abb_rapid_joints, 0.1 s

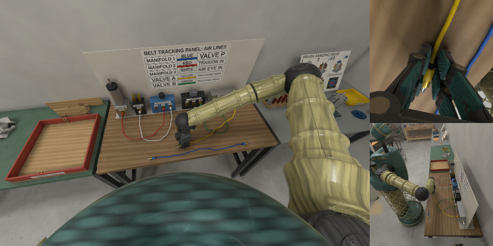R joints 90 29 60 120 -107 -64 -14, 537 -18 19, 0 0 -100, -94 -33 0, 14. Torso joints 781. Base. Head -3 53. Camera 124 -4 781, 60 -3 -80, -5 -100 0
MoveAbsJ [89.7,29.2,59.7,120.3,-106.9,-64.1,-14.1], vmax, fine, tool0;
g_MoveTo 13.6;
Set_torso [781.3];
Set_base [0.0,0.0,0.0];
Set_head [-2.8,53.0];

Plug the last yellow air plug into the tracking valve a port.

MoveAbsJ [91.6,30.2,61.5,120.2,-104.1,-65.5,-7.5], vmax, fine, tool0;
g_MoveTo 0.3;
Set_torso [779.5];
